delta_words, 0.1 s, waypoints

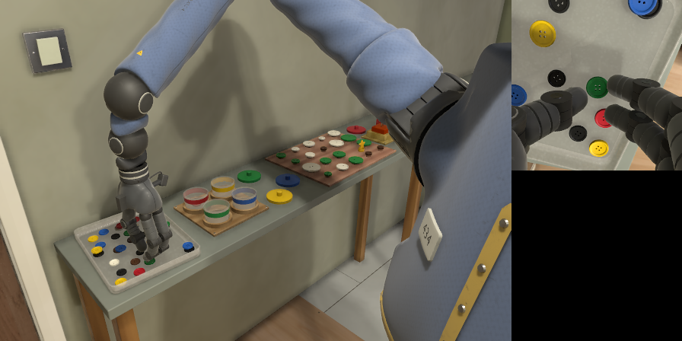R -267 565 773, -1 100 0, 79 1 -61, 16, tips 0 -20 176, 15 19 178, -15 19 178. Base. Camera 612, -1 44 90, 100 3 0

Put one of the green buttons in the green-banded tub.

R right 2 down 7 tipaway 0 close 1t500500500i500500500m500499500 B500500500
